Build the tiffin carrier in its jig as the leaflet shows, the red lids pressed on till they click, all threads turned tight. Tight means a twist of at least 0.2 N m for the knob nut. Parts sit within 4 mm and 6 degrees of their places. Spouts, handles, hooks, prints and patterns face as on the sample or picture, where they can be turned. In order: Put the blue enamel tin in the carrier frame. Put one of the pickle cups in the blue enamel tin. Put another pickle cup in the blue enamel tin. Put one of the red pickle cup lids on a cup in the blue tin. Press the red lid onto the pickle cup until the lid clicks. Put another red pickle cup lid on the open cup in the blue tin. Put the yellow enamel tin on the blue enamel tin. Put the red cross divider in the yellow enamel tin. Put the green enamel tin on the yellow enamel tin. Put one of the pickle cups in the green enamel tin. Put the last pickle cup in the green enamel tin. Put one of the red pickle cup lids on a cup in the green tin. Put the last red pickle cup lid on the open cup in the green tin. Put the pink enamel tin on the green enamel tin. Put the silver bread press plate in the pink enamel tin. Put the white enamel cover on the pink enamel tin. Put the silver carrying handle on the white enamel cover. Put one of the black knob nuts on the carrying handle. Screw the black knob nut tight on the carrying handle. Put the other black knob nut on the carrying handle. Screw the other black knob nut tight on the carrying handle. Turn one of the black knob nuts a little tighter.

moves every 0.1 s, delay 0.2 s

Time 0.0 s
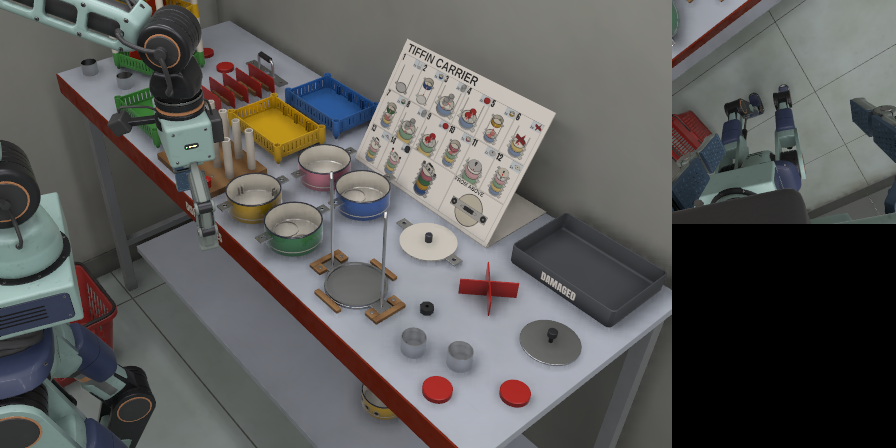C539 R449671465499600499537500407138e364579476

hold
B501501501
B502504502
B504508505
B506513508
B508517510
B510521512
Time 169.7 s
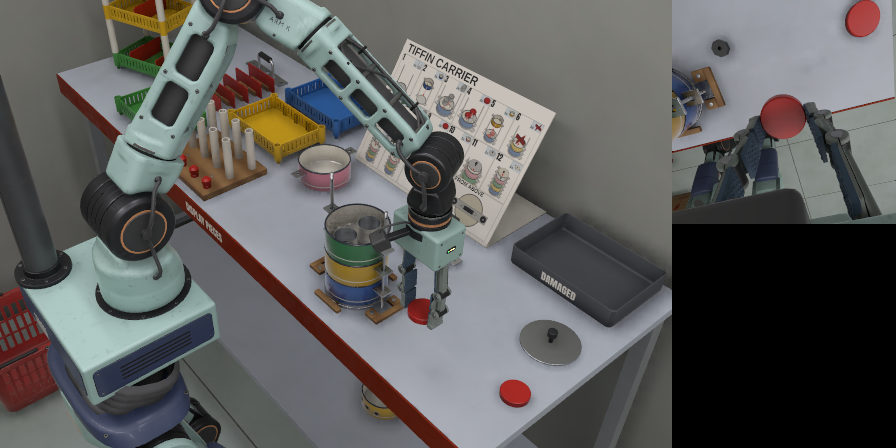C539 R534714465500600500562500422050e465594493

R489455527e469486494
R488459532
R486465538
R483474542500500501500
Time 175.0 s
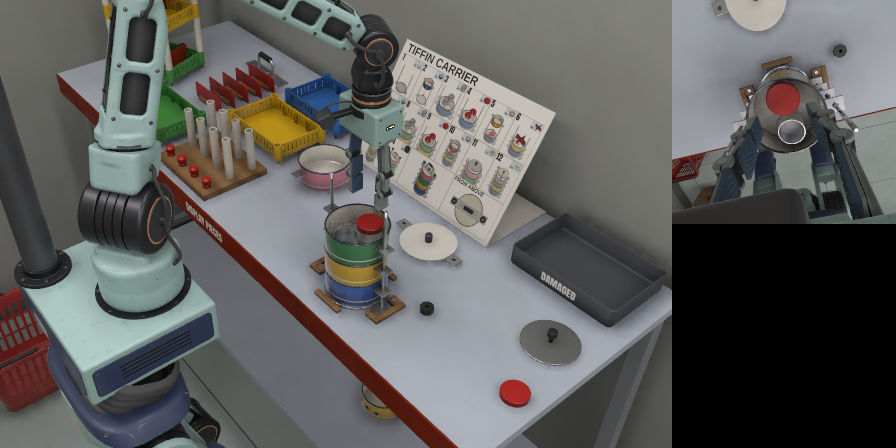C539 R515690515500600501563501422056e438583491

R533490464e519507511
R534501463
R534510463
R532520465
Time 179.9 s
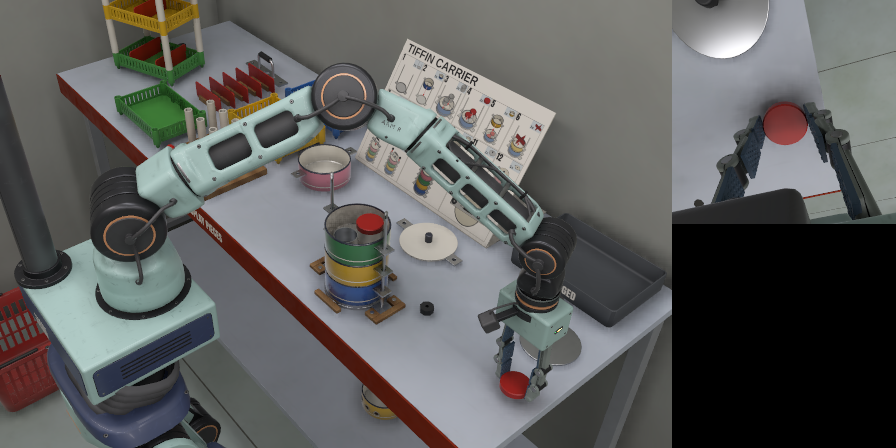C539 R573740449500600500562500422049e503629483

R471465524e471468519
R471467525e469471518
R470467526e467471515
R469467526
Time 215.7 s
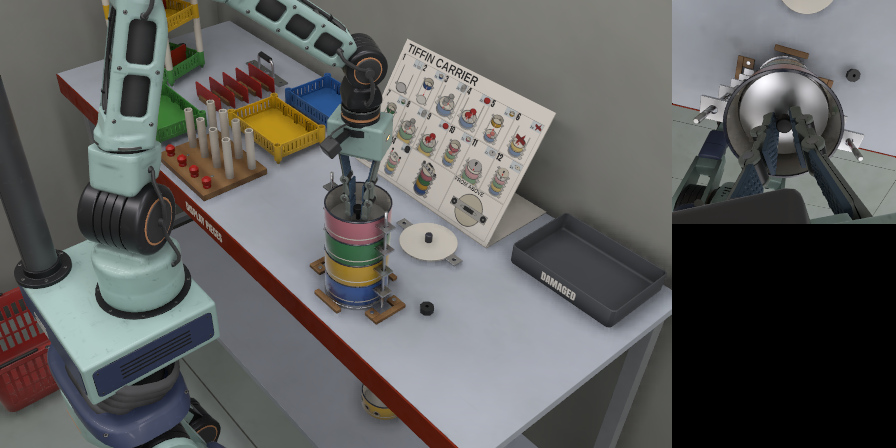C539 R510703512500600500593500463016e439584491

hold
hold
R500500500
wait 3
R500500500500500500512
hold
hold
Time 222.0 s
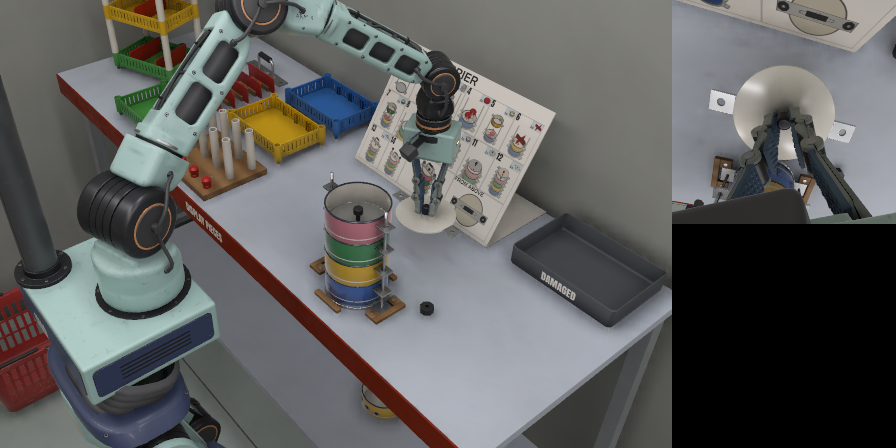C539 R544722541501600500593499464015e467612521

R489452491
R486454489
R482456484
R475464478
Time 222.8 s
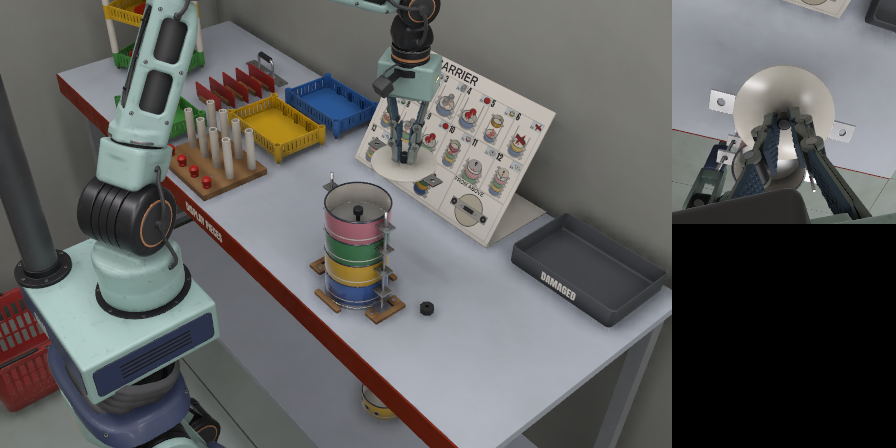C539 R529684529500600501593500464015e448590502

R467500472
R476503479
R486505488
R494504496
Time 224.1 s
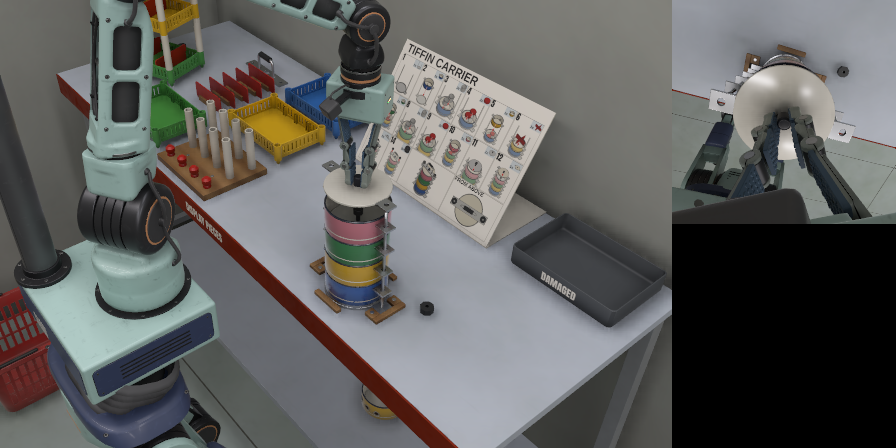C539 R510685513500600500594500465015e435581481

R500505500
R500505500
R500505500
R500504500
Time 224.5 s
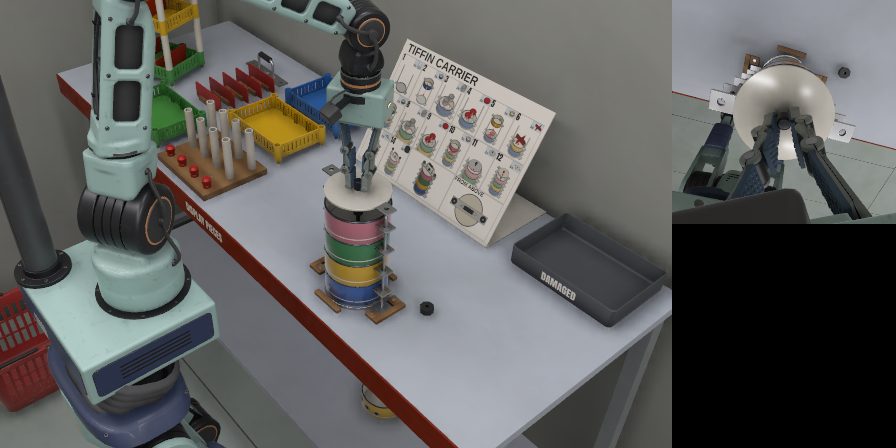C539 R510688513500600500594500465015e436581483

R500505500
R500505500
R500504499
R500503499
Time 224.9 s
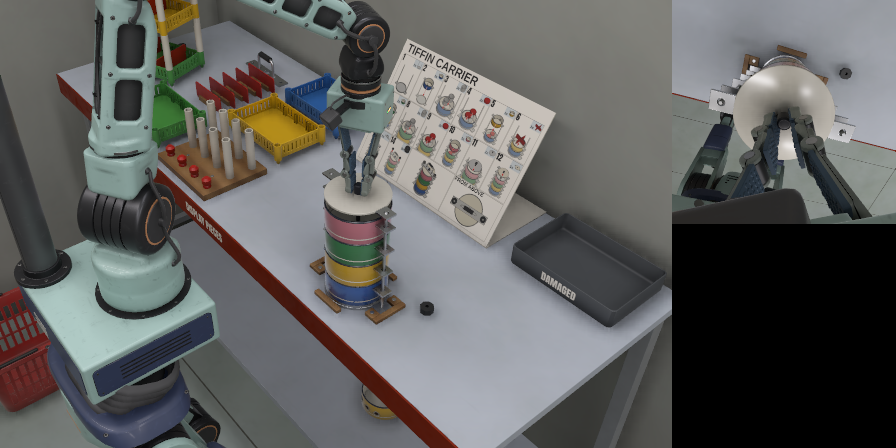C539 R510690513500600500594500465015e436581484

R500503499
R500503499e499501505
R500504499
R500504500
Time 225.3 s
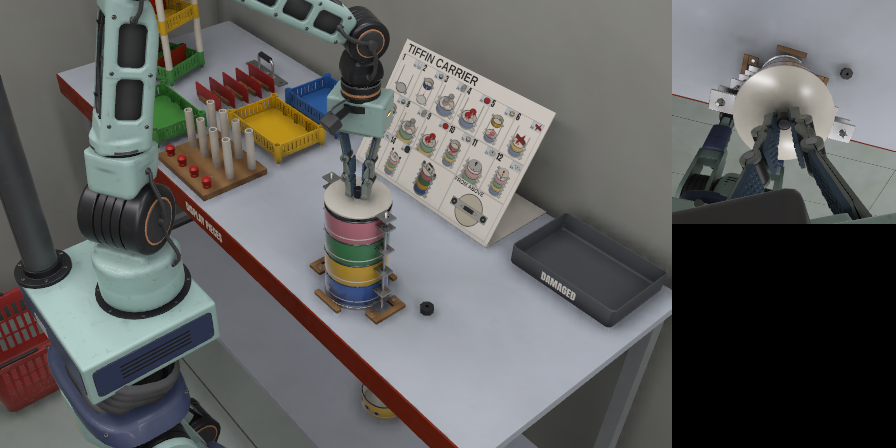C539 R510692512500600500594500465015e437582484

R500504500
hold
R500500500
hold
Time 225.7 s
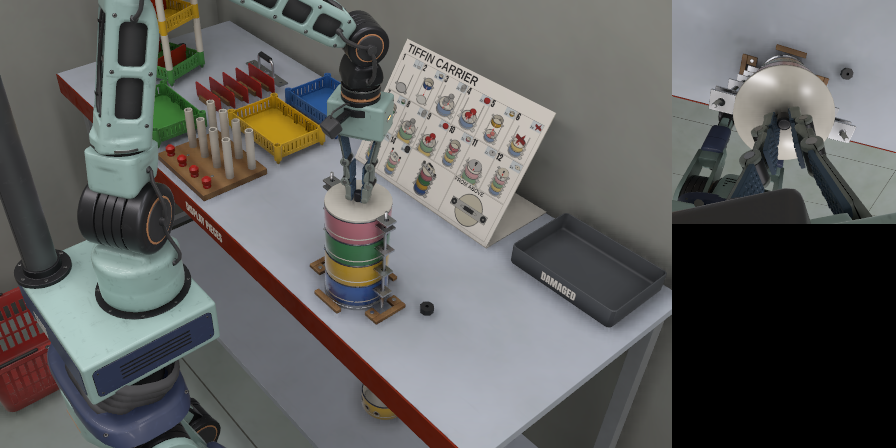C539 R510693512500600500594500465015e437582486

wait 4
R500500500500500500513
hold
hold
hold
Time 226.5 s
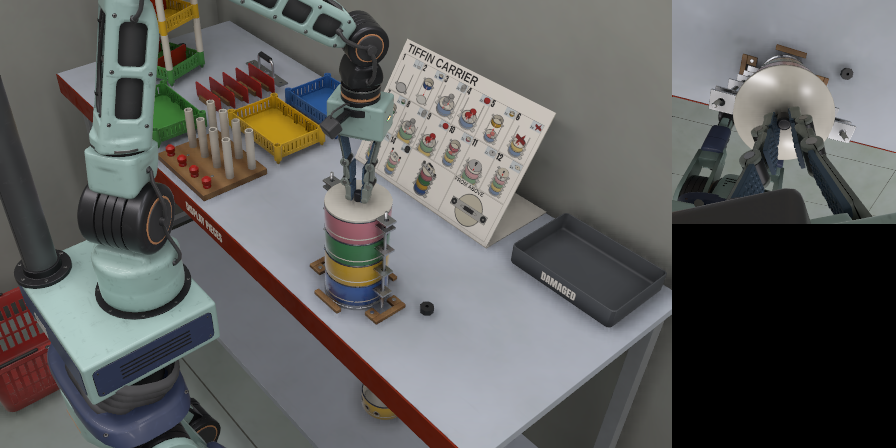C539 R510693512500600500594500465016e436582486

hold
R500494500
R500484500
R499474503500501500500
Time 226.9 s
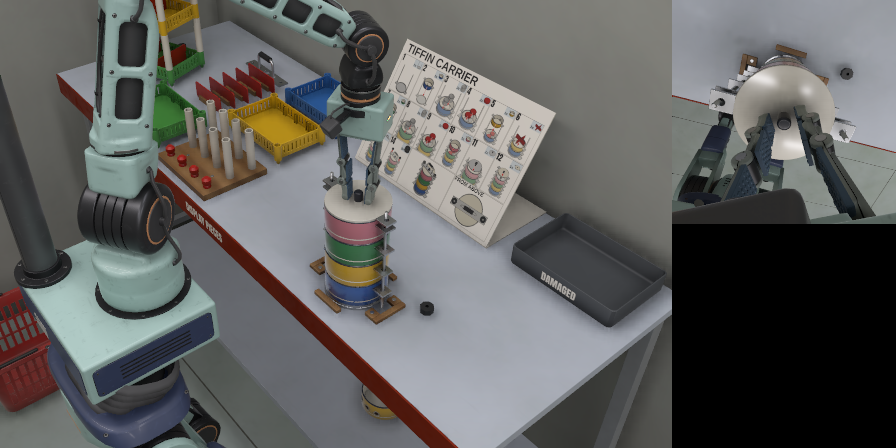C539 R510693512500600500594500465028e437582486

R499467508500503500500
R500473518500508500500
R500486527501515501500
R499498534501518501500
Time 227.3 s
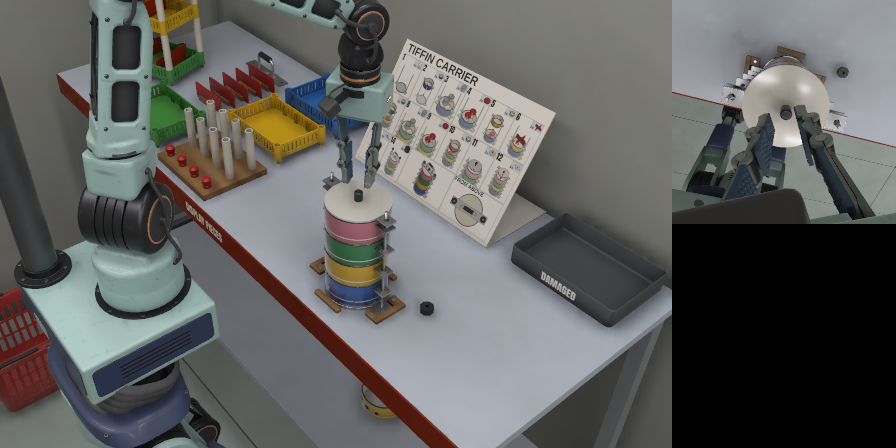C539 R510683514500600500593500463028e434581481

R500501536501518501500
R500501536501519500500
R500502536501519500500
R500503535501518500500
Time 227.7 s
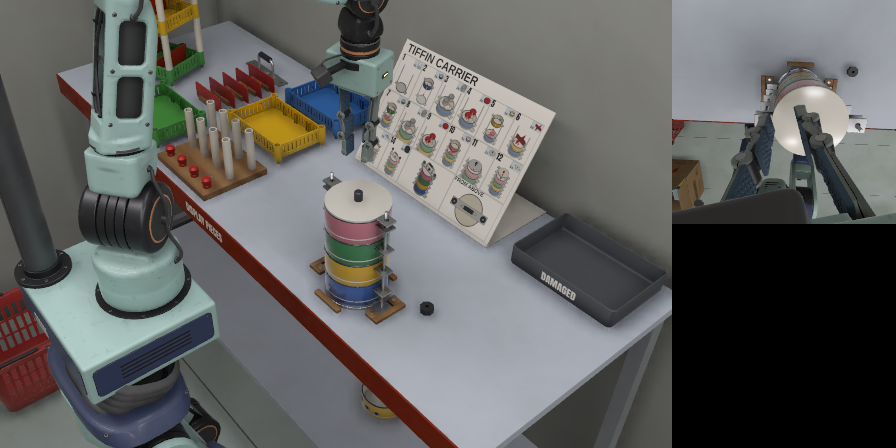C539 R510679527500600501581501442028e435582488

R500504535502518500500e500509527
R499506535502518500500
R499508535501519500500
R500510533501519500500
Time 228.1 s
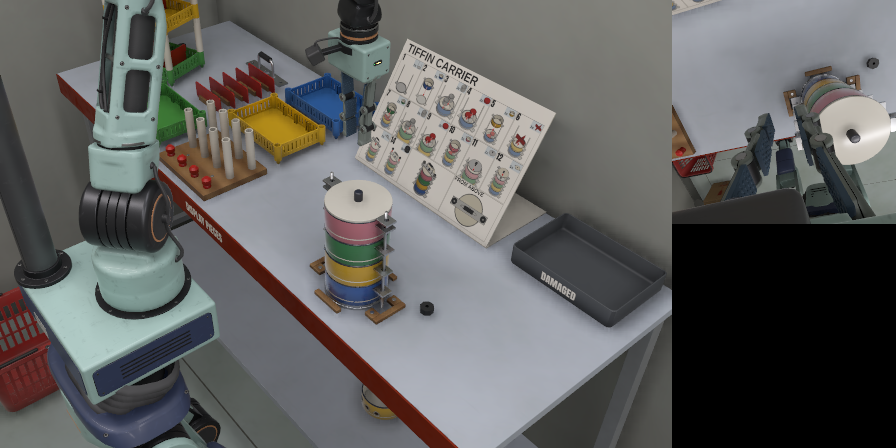C539 R510681543500600502562501421028e436586500

R500512533502519500500
R500514533502518500500
R500515531501518500500
R500517531501518500500
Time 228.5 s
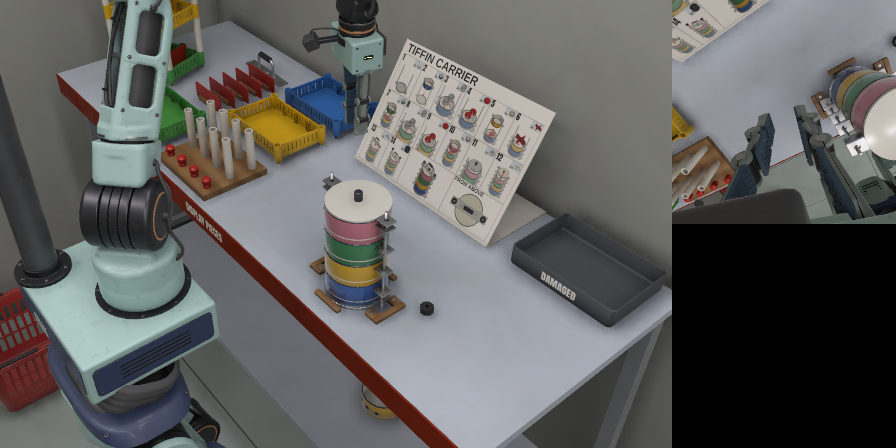C539 R510685557501600503537503407028e436592511

R500518531502518500500
R500518531502518500500
R500518531502519500500
R500519531502519500500
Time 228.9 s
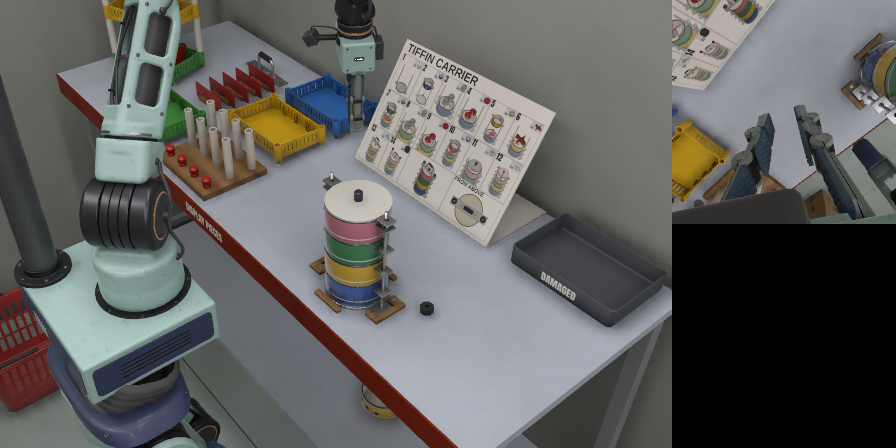C539 R510692571502600504510504401028e437599522

R500519531501518500500
R500518531501518500500e500525523
R500518531502518500500
R499519530502518500500
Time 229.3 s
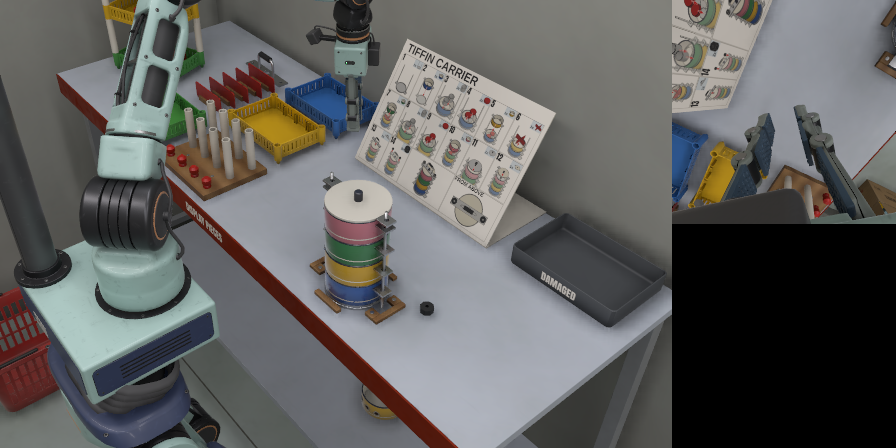C539 R510701585503600505482505402028e438608532

R500519530502519500500
R500519531501519500500
R500518531501518500500
R500518531502518500500
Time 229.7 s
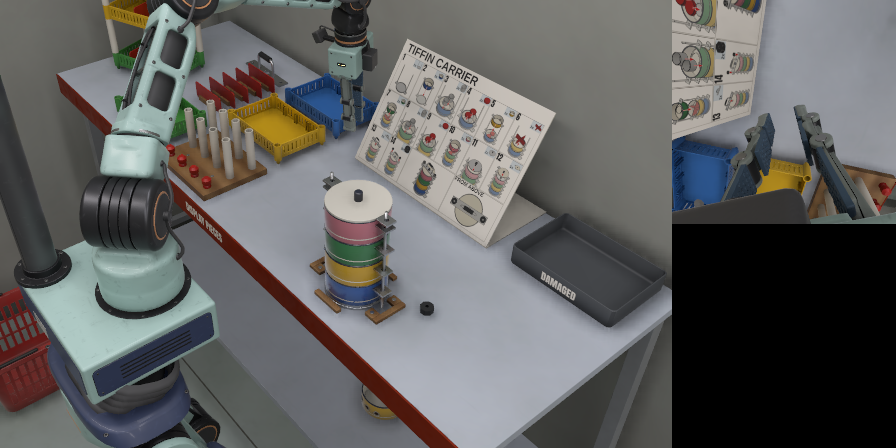C539 R510709598505600505455507411028e439620541

R501518530502519500500
R500517529502518500500
R501515525501515500500
R500511519501511500500
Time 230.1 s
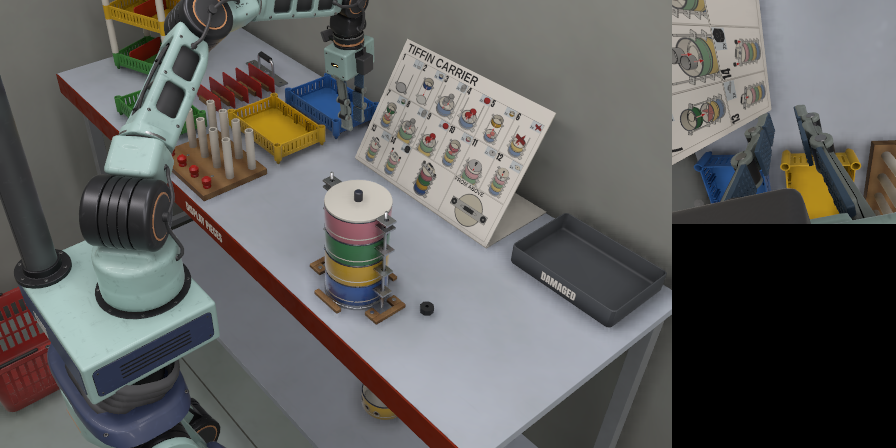C539 R510717611506600505432508427028e443633547

R500507511501507500500
R499503505
R500501502
R500500501501500500500
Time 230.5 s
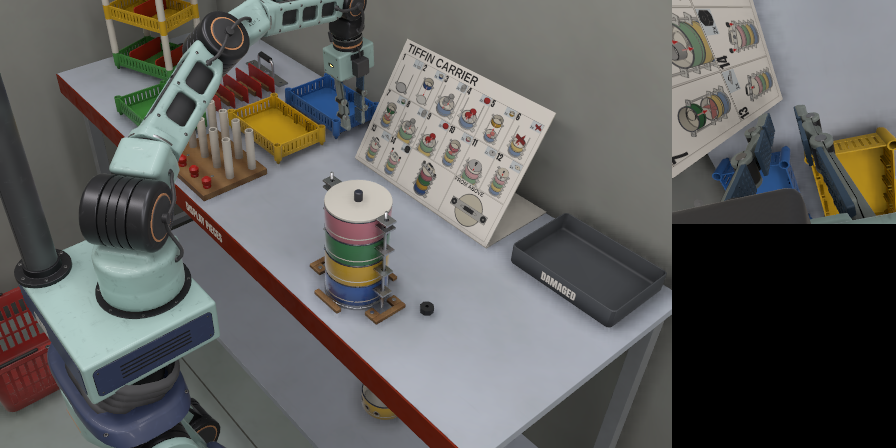C539 R510722620507600504420508440028e449644550

hold
hold
hold
B500501500
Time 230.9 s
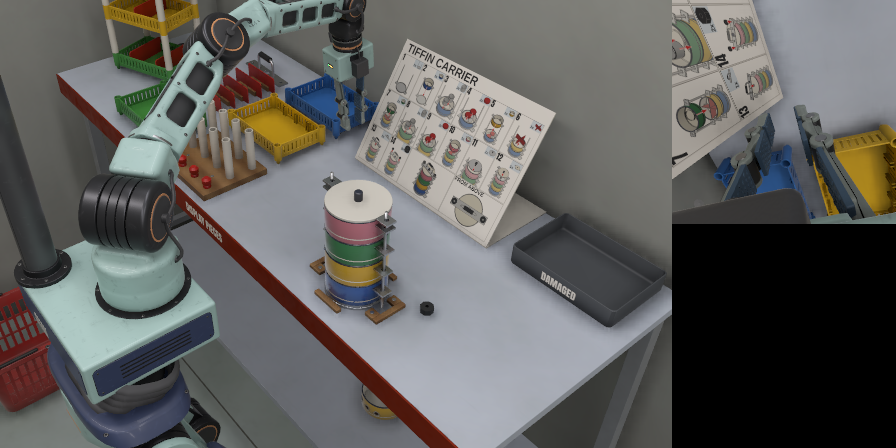C539 R510722620507600505420509441028e448643550

B501503500
B501506500
B502509500
B502512500
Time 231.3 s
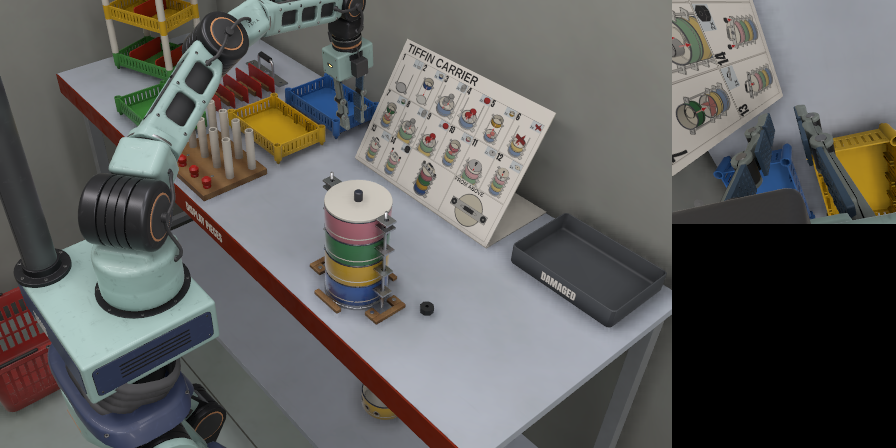C539 R510722621507600505420509440028e448643550

B503514500
B503517500
B503520500
B504522500
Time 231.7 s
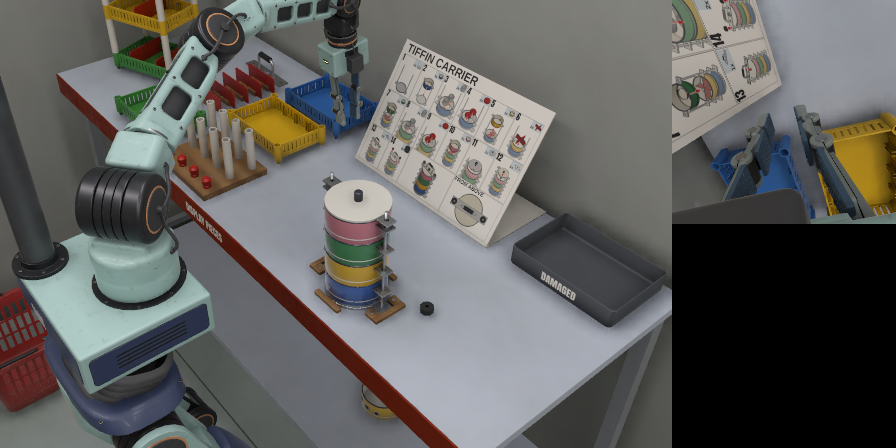C539 R507722626507600505420509440028e446643555

B505524500
B505526499
B505528499
B505530500
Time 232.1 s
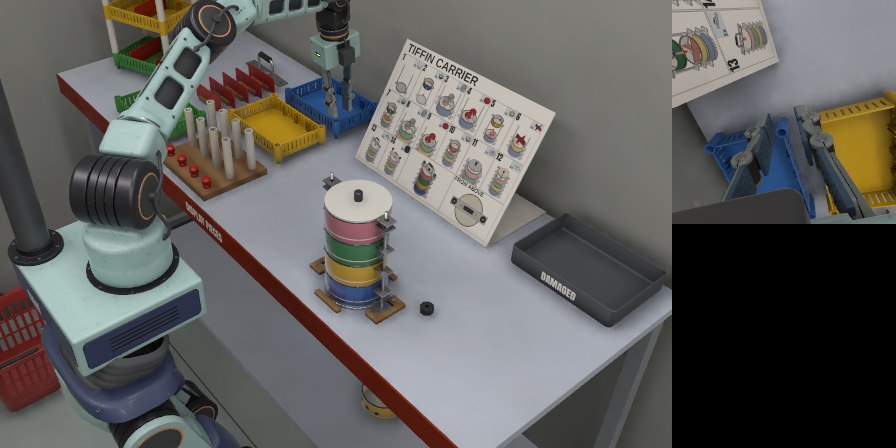C539 R503722635507600505420509440028e441643563

B506532500
B506534500
B507536500
B507536500
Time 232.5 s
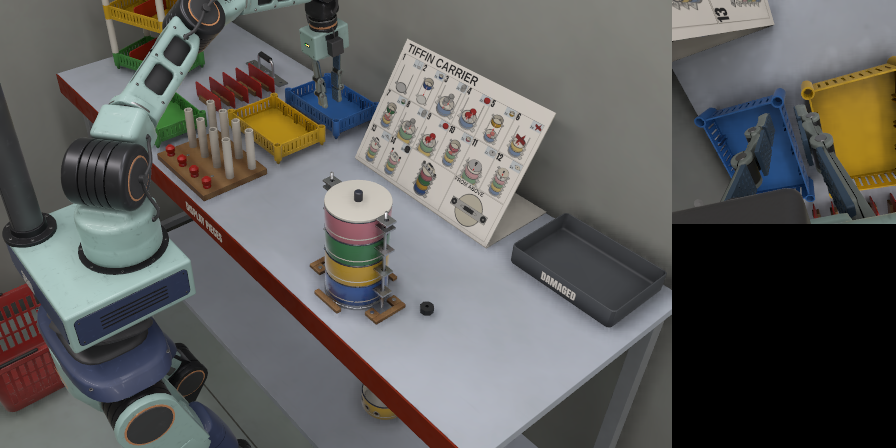C539 R496722648507600505420509441028e433643578

B507537499
B507538499
B507540500
B508540500
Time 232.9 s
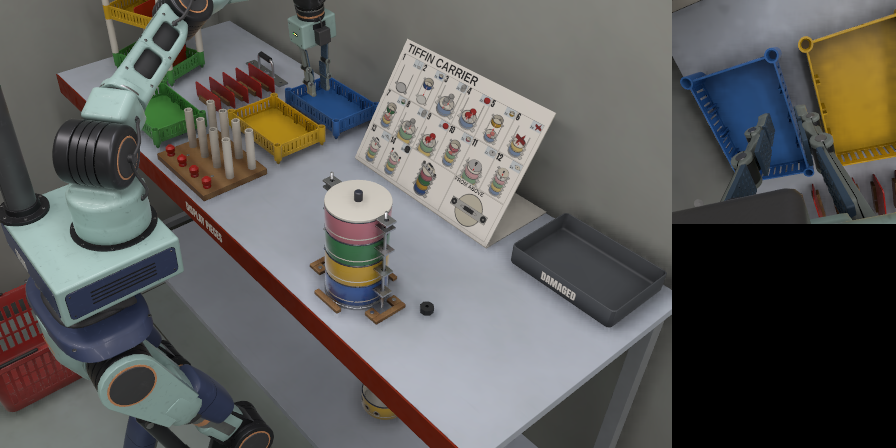C539 R488722662507600505420509441028e426643592

B508539500
B507540499
B507540499
B507540500
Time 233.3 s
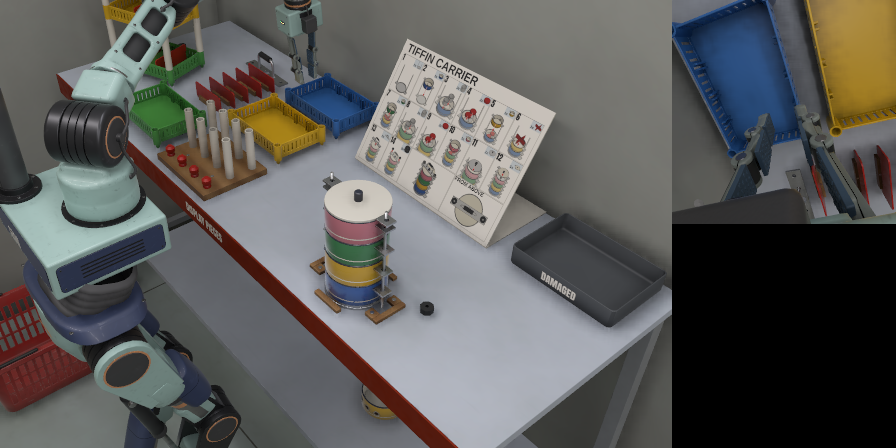C539 R481722676507600505420509441028e420643604

B507539500
B507538500
B507537500
B507537500
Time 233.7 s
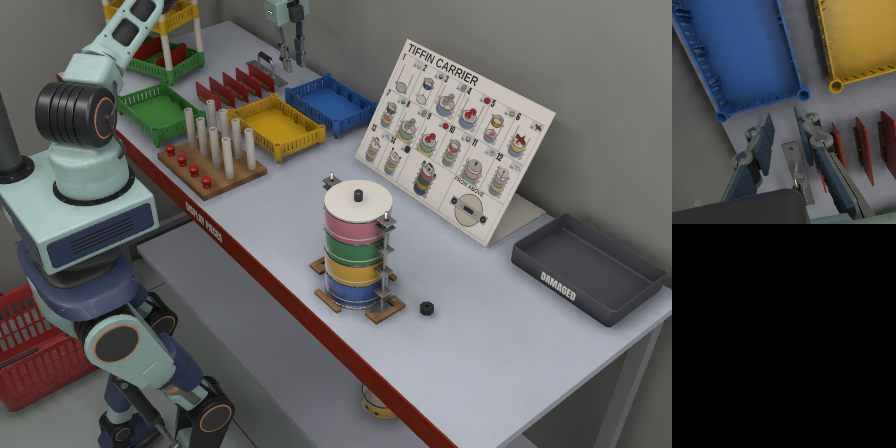C539 R473722692507600505420509441028e411643620

B507535499
B507534499
B506532500
B505530500
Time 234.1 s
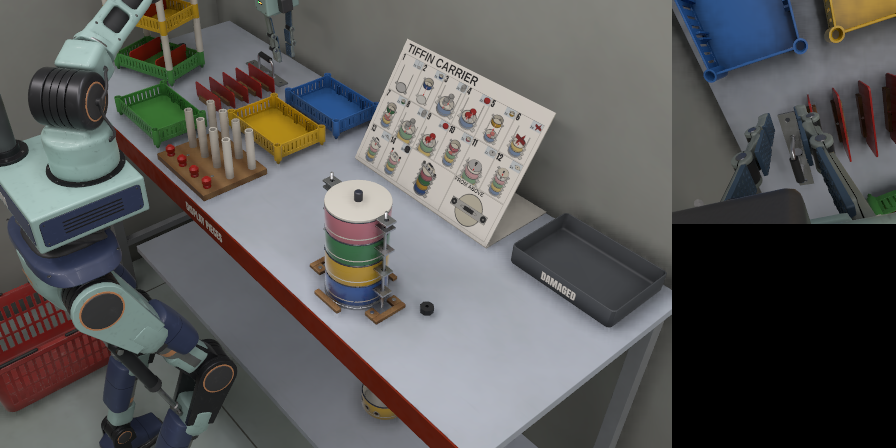C539 R466722706507600505420509441028e404643634

B505528500
B505526500
B504523500
B504522500
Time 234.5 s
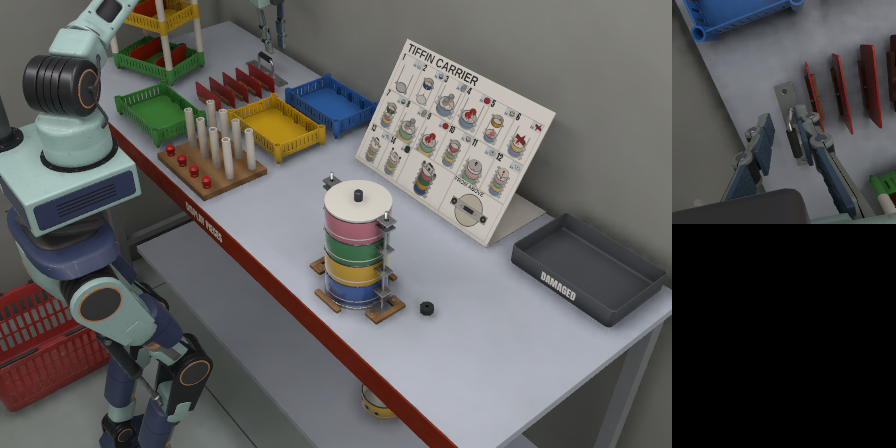C539 R460722717507600505420509441028e398643646

B504520500
B503517500
B503514499
B502511499
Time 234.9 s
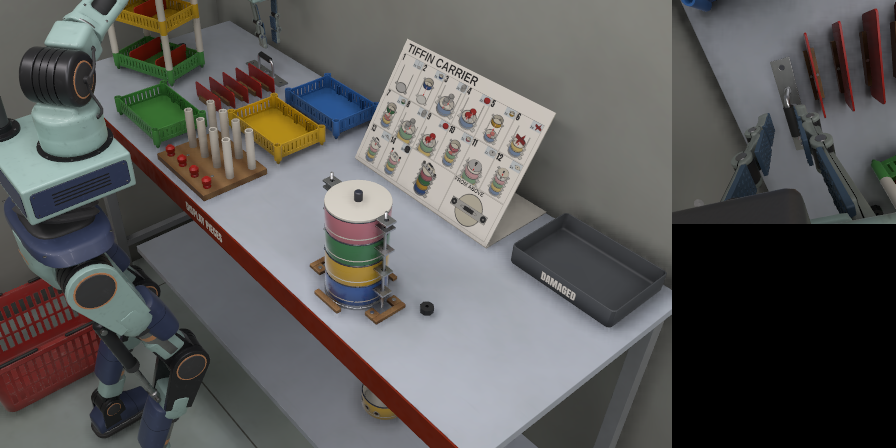C539 R455722726507600505420509441028e393643655

B501508500
B501505500
B501503500
hold
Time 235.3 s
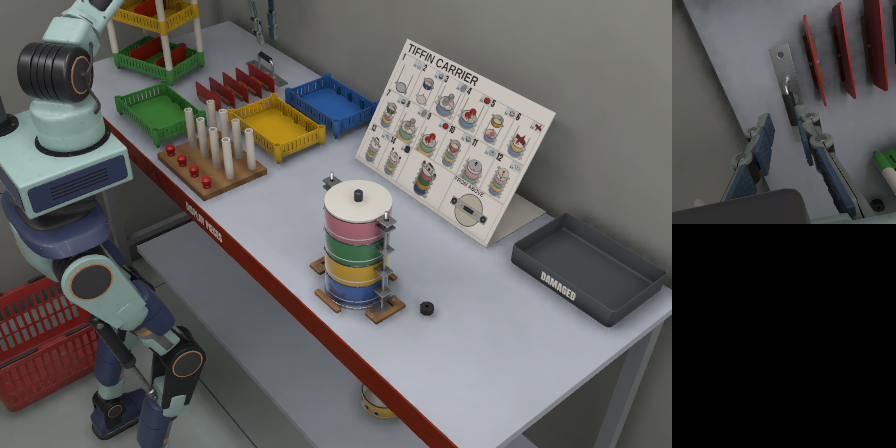C539 R453722729507600505420509441028e391643659

hold
hold
hold
hold
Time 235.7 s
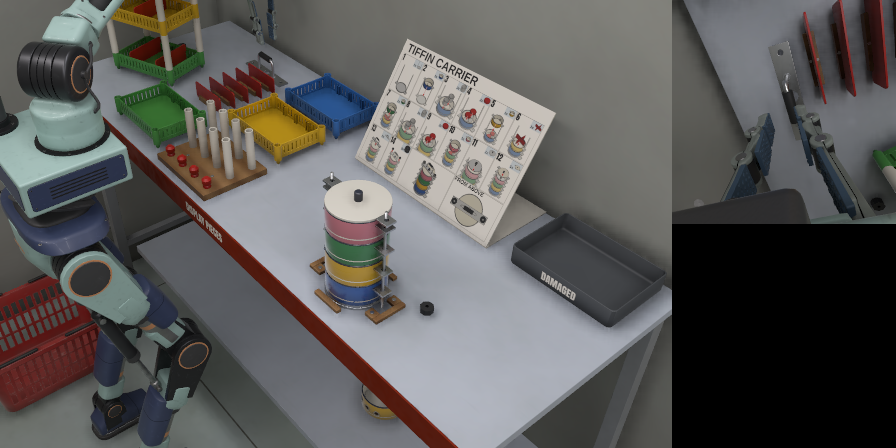C539 R453722730507600505420509441028e391643660

R499507500499500502512
R498514501497500504500
R498519502496500505500
R497520502497499505500
R498521501
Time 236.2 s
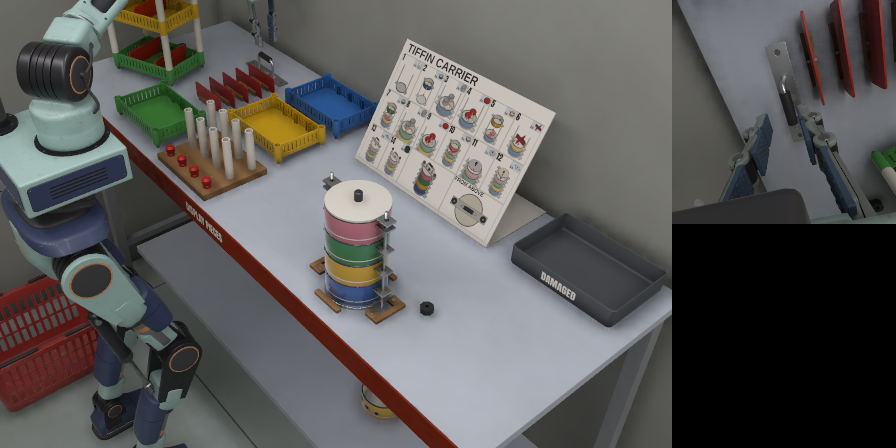C539 R453725730504600503420505441038e394647660

R499522500
R500519500
R500515500
R500508500
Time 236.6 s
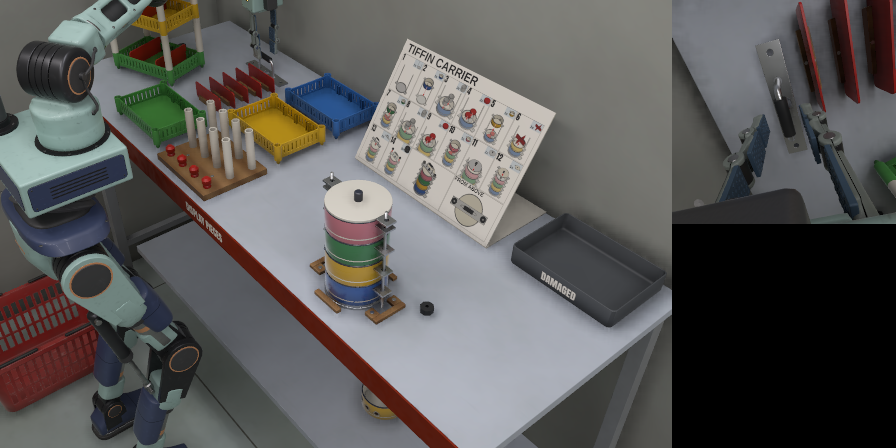C539 R452734730500600500420500440040e400656660

hold
R500499501500500500500
hold
hold
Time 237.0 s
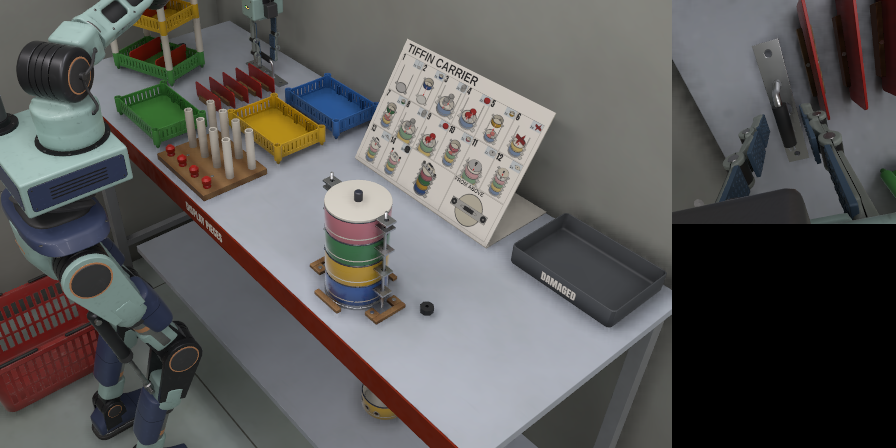C539 R452738730500600500420500440040e399658660

R500500500500500500460
hold
hold
hold
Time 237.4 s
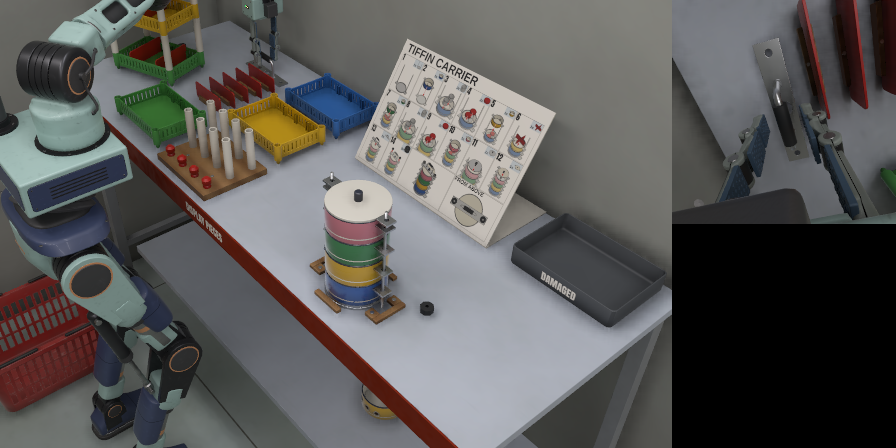C539 R452738730500600500420500440040e400658660

hold
hold
hold
hold
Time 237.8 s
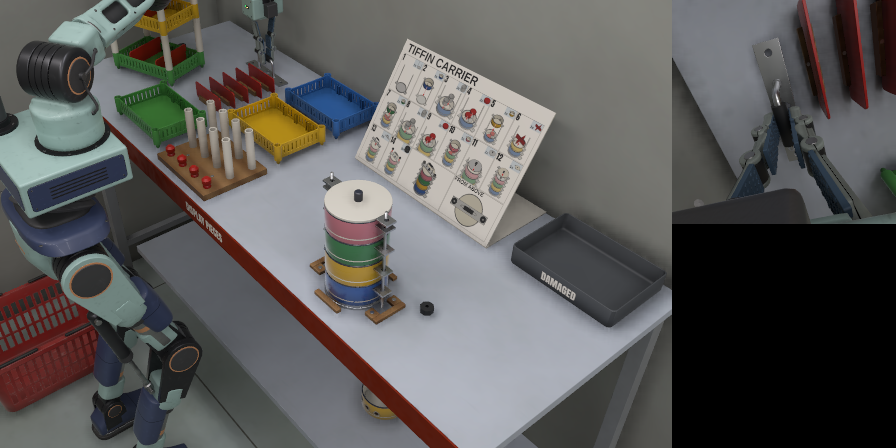C539 R452738730500600500420500440014e400658660

hold
hold
R500491499
R500480499
R500465496
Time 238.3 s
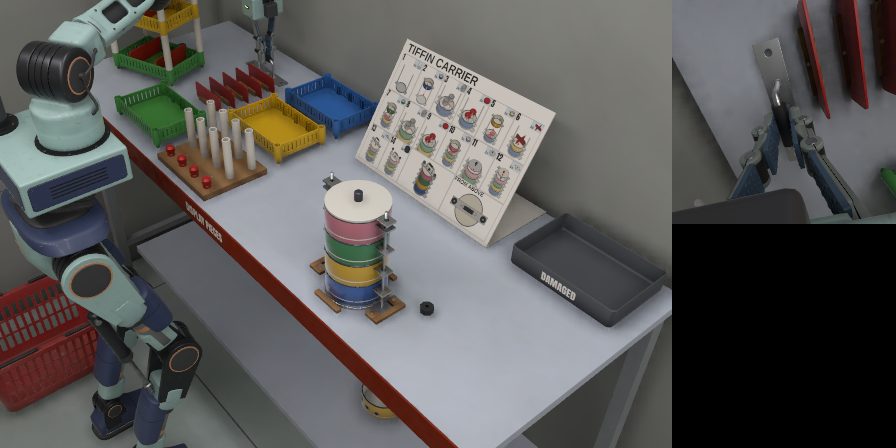C539 R452738730500600500420500440014e400658660

R502456491
R504455481
R506459469
R508469459e475455491
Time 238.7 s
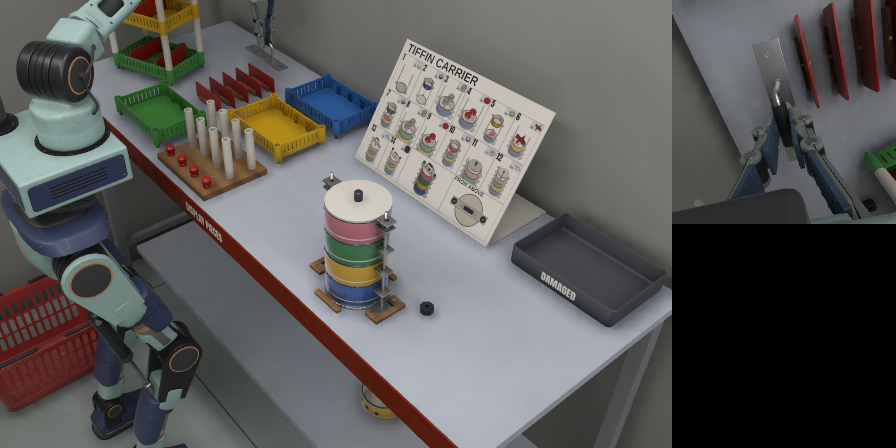C539 R453723728500600501420500440014e398650659

R509478452
R509484449
R510486448
R511487448
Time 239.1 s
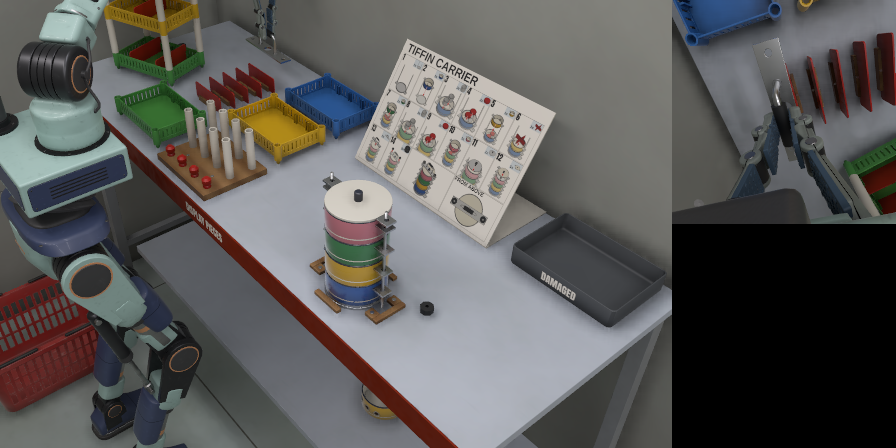C539 R456710707500600501420501440014e387625653

R510487449
R510487449e495477483
R511487449e497479483
R511487449499499500500e499479481
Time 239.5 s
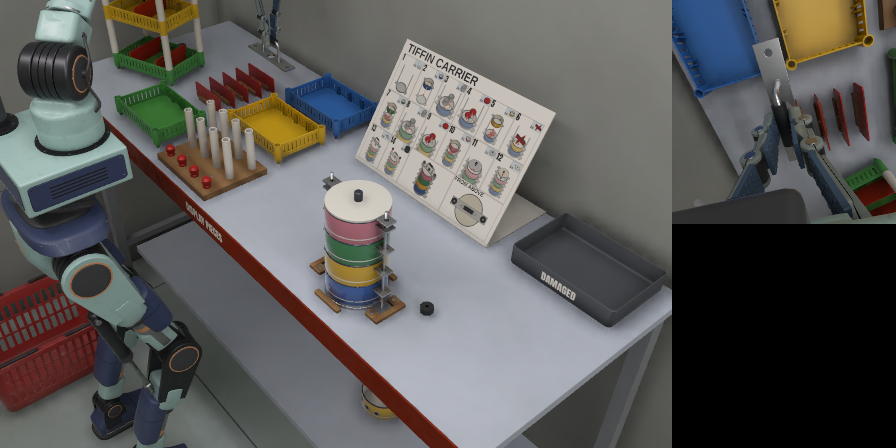C539 R461704684500600501420500440014e384613645

R511486449e501479480
R511487449e502481480
R511487448e502482480
R510487449e503485480
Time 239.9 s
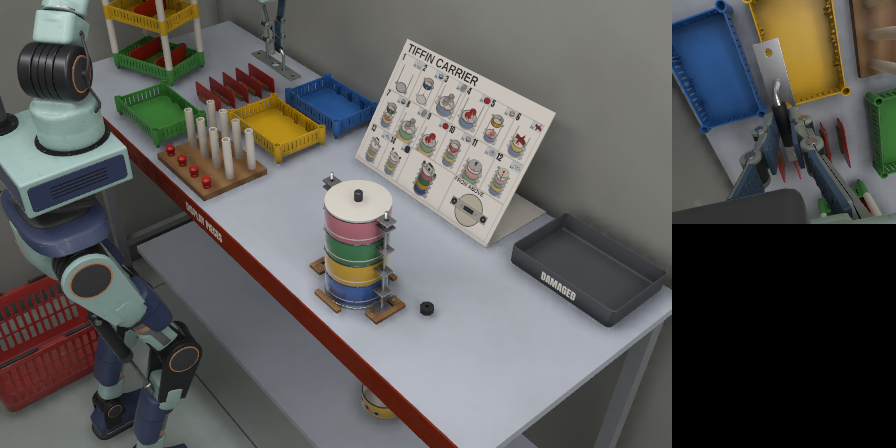C539 R464699665500600501421500439014e384605638

R510486449e504485479
R510486449e505487480
R510487450
R511487448
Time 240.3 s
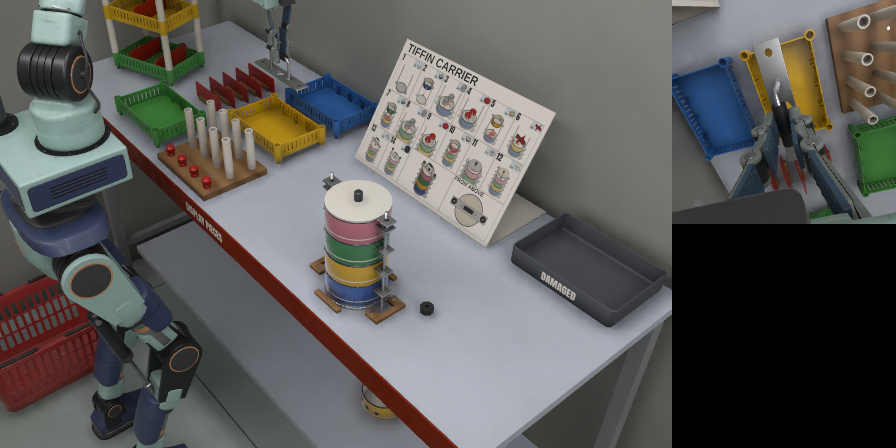C539 R469693642500600501421500439014e385598629

R511487449
R510486449
R510487450
R510486449500499499500
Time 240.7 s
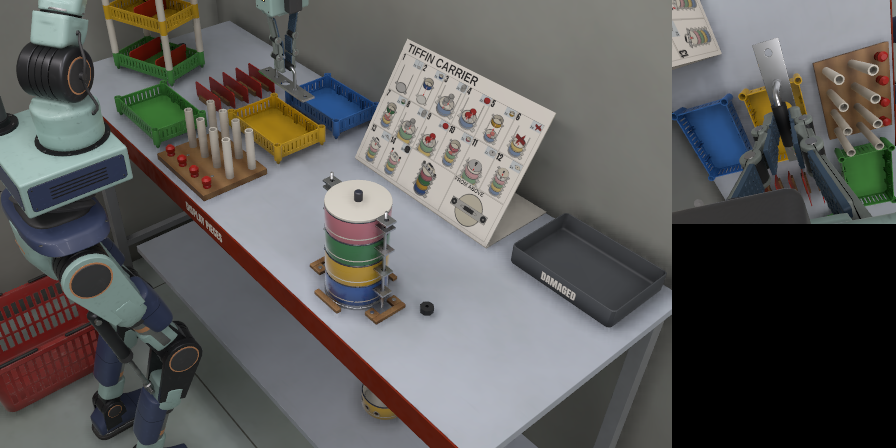C539 R473687620499600501421500439014e388593620

R511486448e510496485
R510486448
R510488449499500500500
R511488448
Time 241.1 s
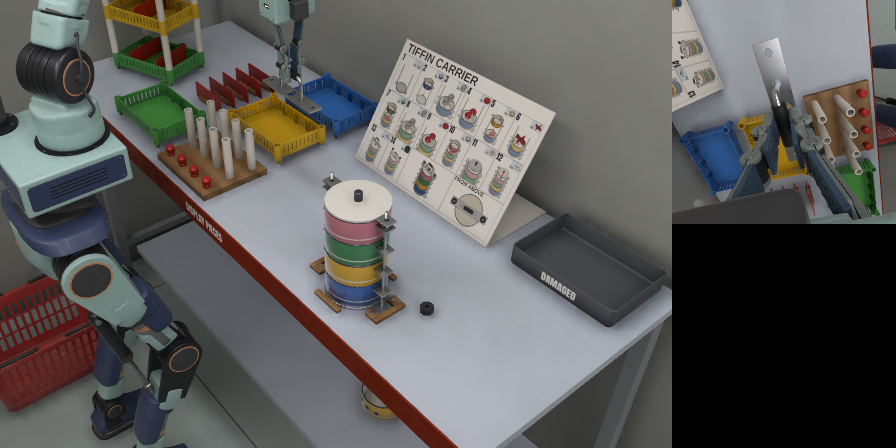C539 R477681598500600501421501438014e392590611

R511489448
R511491448
R511493448
R510496448
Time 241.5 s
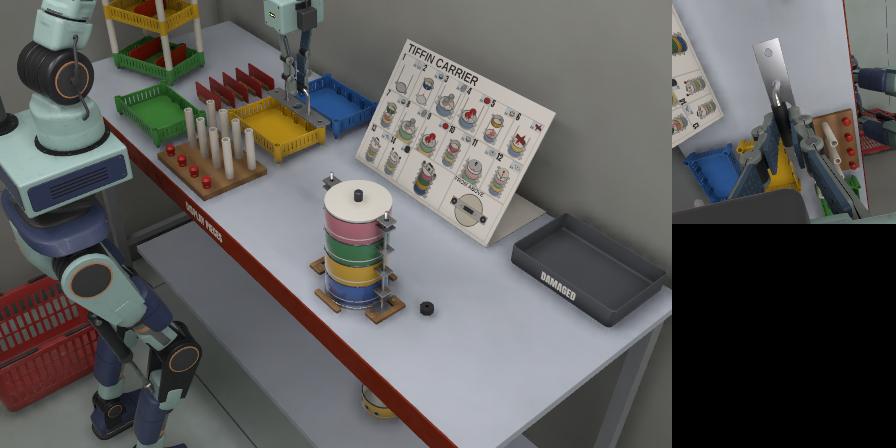C539 R482676572500600501421500439014e401590603

R510498447
R511499448499499499500e526511484
R511499447
R511500448
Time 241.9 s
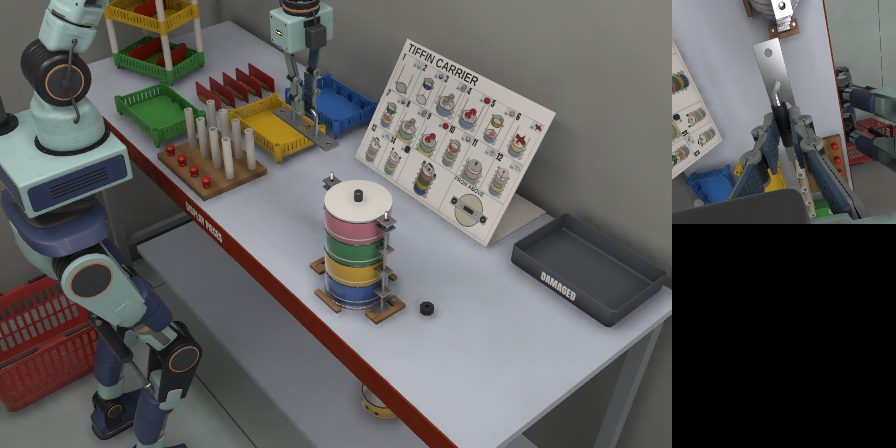C539 R485675552499600501421500438014e409593597

R511500446
R510500446
R510499448
R510499450
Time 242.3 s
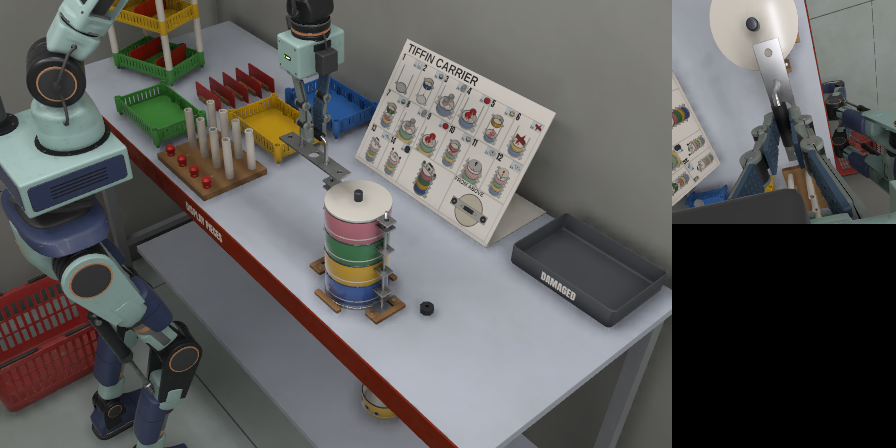C539 R490675529499600501422500438014e421599587

R509500454
R507501466
R504501478
R502501490
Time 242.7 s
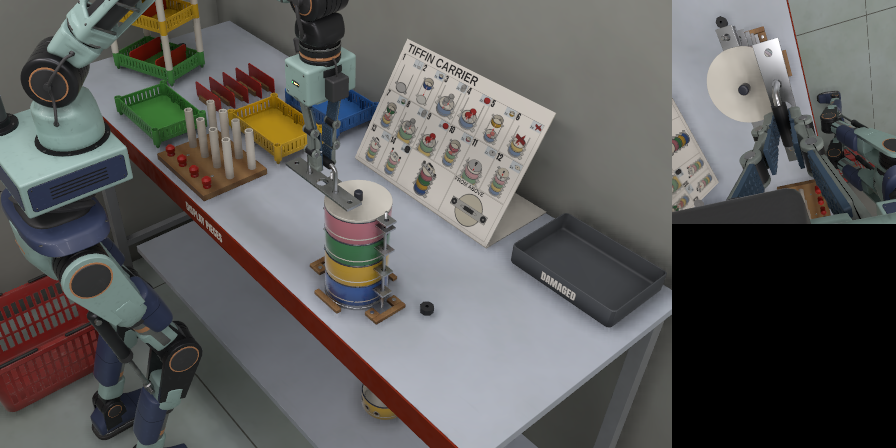C539 R494675508499600501422500438014e431607572

hold
hold
hold
R507499504
